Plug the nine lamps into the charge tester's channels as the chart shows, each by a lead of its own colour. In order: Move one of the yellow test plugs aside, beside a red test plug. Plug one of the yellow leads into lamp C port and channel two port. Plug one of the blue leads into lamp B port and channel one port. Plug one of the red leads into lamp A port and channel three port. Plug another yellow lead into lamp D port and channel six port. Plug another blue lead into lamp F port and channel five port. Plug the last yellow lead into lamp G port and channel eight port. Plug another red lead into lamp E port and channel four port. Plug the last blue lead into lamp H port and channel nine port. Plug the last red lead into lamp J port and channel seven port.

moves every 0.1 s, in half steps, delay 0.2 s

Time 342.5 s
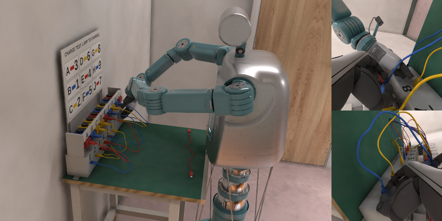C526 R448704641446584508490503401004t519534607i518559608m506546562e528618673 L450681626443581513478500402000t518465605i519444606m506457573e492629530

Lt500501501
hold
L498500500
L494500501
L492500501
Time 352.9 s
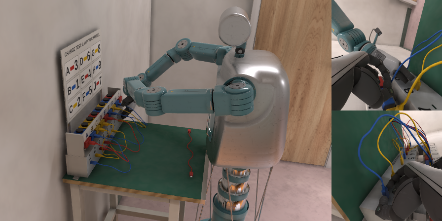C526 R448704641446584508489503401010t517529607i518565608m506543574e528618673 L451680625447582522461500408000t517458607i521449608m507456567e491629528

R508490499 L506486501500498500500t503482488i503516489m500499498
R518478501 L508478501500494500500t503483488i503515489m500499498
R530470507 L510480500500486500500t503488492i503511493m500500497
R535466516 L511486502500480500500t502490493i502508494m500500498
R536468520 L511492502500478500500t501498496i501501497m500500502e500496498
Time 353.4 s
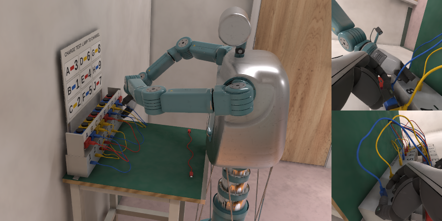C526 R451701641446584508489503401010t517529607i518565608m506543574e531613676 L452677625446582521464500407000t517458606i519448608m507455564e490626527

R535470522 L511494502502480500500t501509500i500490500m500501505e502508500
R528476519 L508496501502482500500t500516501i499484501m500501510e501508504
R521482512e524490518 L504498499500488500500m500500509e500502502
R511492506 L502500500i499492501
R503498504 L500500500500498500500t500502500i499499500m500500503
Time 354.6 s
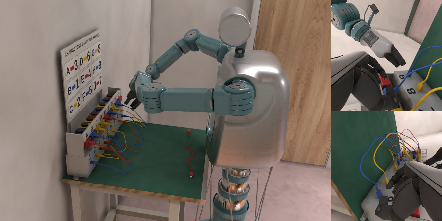C526 R460693647446584508489503401010t517529607i518565608m506543574e540607683 L455675625444582511482500402011t517472607i518434608m507457574e490626527

L482526503t500499500i500501500
L484522501t501495498i501507497m500500498
L488518500t500501500i500501500m500500499
L492514501t501500500i500501500m500500501
L498508502t501495499i501504499m500500499
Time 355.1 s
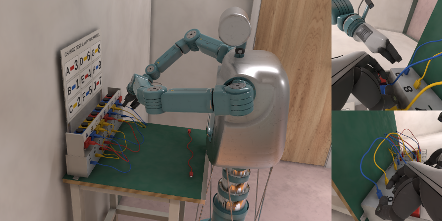C526 R460693647446584508489503401010t517529607i518565608m506543574e540607683 L451680626443582510482499402005t518468605i518439606m507457573e492629530

Lt500499501i500500501m499500501
L500500500t500501501i500499501
Lt499499501i499500501
Lt500499499i500502499
Lt499500500i500501500
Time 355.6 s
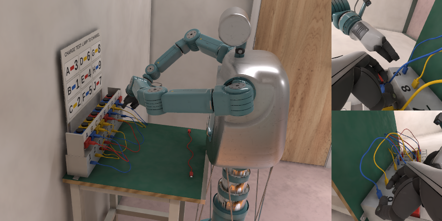C526 R460693647446584508489503401010t517529607i518565608m506543574e540607683 L450681626443582510482499402005t518468606i518439608m506457574e492629530

L498500500t500499499i500502499
Lt501495498i501505498m500499498
L500500502t500499500i500500501m500499501
Lt500498500i500502500m500499500
L501498504t500502502i500498502m500500502
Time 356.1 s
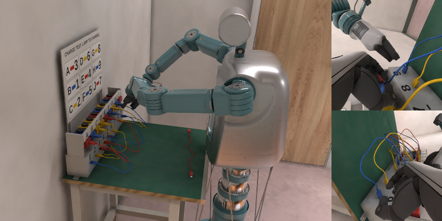C526 R460693647446584508489503401010t517529607i518565608m506543574e540607683 L450681626443582510482499402000t518464605i519443606m506457573e492629531

L499498504i500499500
L497498505
L496498503
L494498503
L494498503
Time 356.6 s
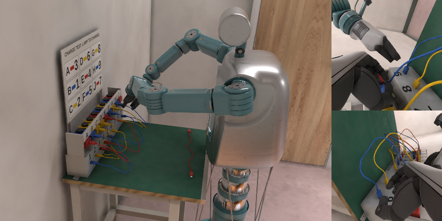C526 R460693647446584508489503401010t517529607i518565608m506543574e540607683 L450681627444582510482500402002t518466607i519441608m506457574e493629532

L494500501
L492500499
L490500500
L490500500t497499499
L490500500
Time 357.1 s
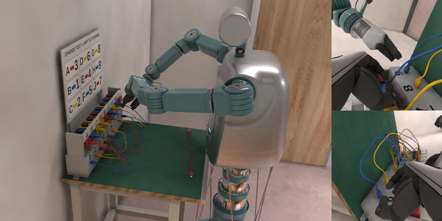C526 R460693647446584508489503401010t517529607i518565608m506543574e540607683 L449681627444582510482500402002t520466607i519441608m506457574e493629533

L488500500t495499500
L488498500
Lt494499501
L487500498
Lt493500501
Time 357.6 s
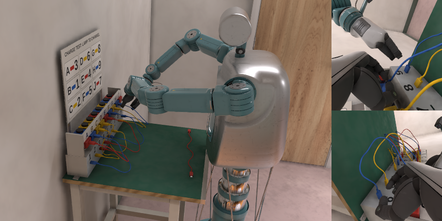C526 R460693646446584508489503401010t517529607i518565608m506543574e540607683 L449681627444582510482500402001t521465606i519441608m506457574e493629533

Lt492500501
hold
Lt491500501
L489500498
L496502499t491500501
L500502498
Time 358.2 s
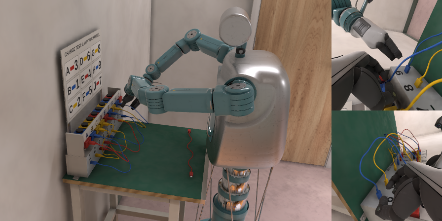C526 R460693646446584508489503401010t517529607i518565608m506543574e540607683 L449681627444582510482500402001t519465606i519441608m506457574e493629533

L502502498t493501501
L502502498
Lt496501501
L494502499t498501501
L490500500
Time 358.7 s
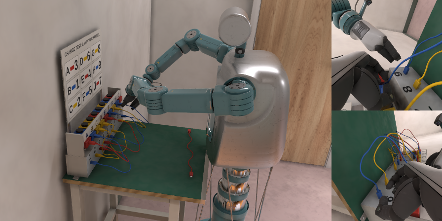C526 R460693647446584508489503401010t517529607i518565608m506543574e540607683 L450681627443582510482500402001t513465606i519441608m506457574e493629532

L487500498t500501501
L486500499t500502501
L486502499
L486502499500500500500t499502501
L486502499t498503502
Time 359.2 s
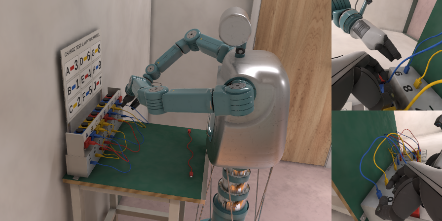C526 R460693647446584508489503401010t517529607i518565608m506543574e540607683 L449681627444582510482500402001t517464606i519441608m506457574e493629532

L484502499
hold
Lt496503503
L485504497t495503503
hold
Lt494503503
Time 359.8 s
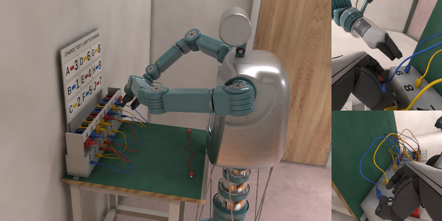C526 R460693646446584508489503401010t517529607i518565608m506543574e540607683 L449681627444582510482500402001t520465606i519441608m506457574e493629533

hold
Lt493503503
L485504497
L489502498t492503503
L494502499
L496502499
L498500498t493507502i499495500
Lt494509503
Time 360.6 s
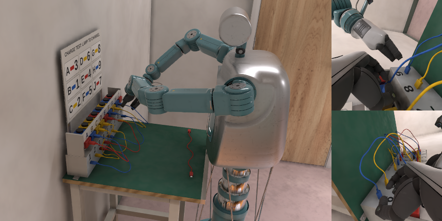C526 R460693647446584508489503401010t517529607i518565608m506543574e540607683 L450681628444582510482500402002t517466607i519441608m506457574e493629532

Lt495510502
Lt496508501
Lt497506500
Lt502500499
Lt505496498
